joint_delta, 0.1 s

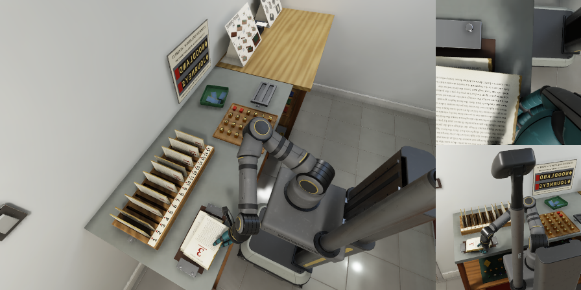R joints 15 67 85 131 85 -65 75, 301 320 35, 60 58 -54, -39 -38 -84, 22, tips 13 23 105, 18 59 106, 4 56 105. Torso joints 574. Base. Camera 206 451 887, 28 -52 -81, -90 -43 -4

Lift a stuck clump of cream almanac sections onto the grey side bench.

R500500501500501499500497t500499500i500500500m500495500 B500500500
